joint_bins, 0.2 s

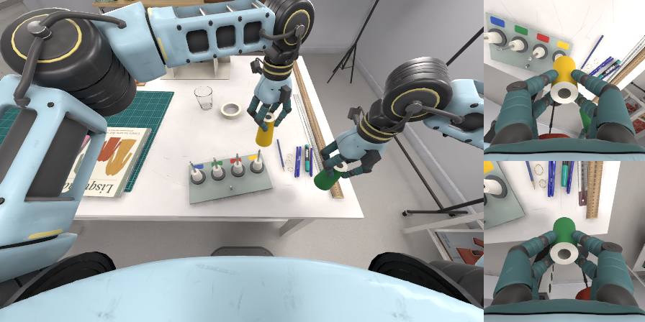R joints 102 77 -90 137 -79 96 -24, 334 -248 196, 0 0 -100, -9 -100 0, 19, tips 19 -17 130, 19 17 130, -19 17 130, -19 -18 130. L joints 109 -1 -97 70 -70 91 9, 462 -73 237, 0 1 -100, 49 -87 0, 17, tips 19 17 130, 19 -16 130, -19 -19 130, -19 17 131. Torso joints 721. Base. Head 0 57. Camera 124 -2 558, 54 0 -84, 0 -100 0

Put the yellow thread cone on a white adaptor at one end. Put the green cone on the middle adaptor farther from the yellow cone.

128 128 128 128 128 128 128 9 128 128 128 128 128 128 128 128 128 128 128 128 128 138 128 145 128 124 133 5 128 128 128 128 128 128 128 128 128 128 128 128 128 128 128 128 128 128
